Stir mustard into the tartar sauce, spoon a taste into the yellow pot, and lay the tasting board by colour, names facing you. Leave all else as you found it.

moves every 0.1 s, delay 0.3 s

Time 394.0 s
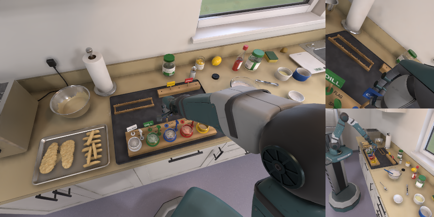C555 R506653350493600499476499597002t515536624i524552625m506555625e541539264 E540555

hold
R499501499
R498503498500499500500m500495498
R498505498
R498505498
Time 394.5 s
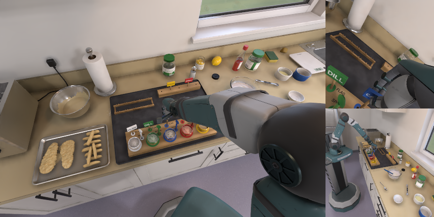C555 R506654349493600499476500597002t515536624i524552625m506555625e541539265 E540555

R499504499
R500502500
hold
R500501500
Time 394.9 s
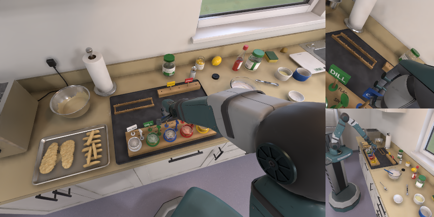C555 R506656349493600499475500597002t515536624i524552625m506555625e540540265 E540555

R500503500
R500505500
R501507501
R501509500
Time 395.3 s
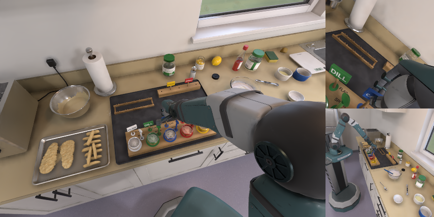C555 R505657349493600498475500597002t515536624i524552625m506555625e540540266 E540555

R501509500t503513496
hold
hold
hold
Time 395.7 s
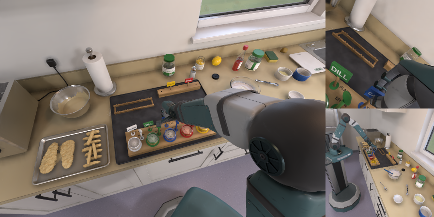C555 R506659349493600499475500597002t514537624i524552625m506555625e540541267 E540555

R500499500
R500497500
R500494500
R500492500
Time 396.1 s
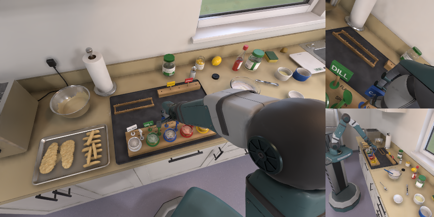C555 R506660349493600499475500597002t515537624i524552625m506555625e540541268 E540555

R500494500
hold
hold
hold
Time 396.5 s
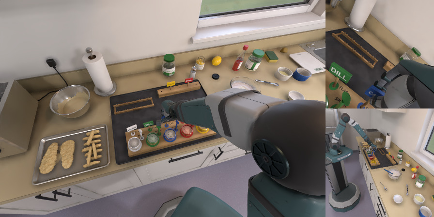C555 R506657349493600498475500597002t515537624i524552625m506555625e540541267 E540555

R500501500
R501503500i498491497
R501505501
R501505501
R501503501
hold
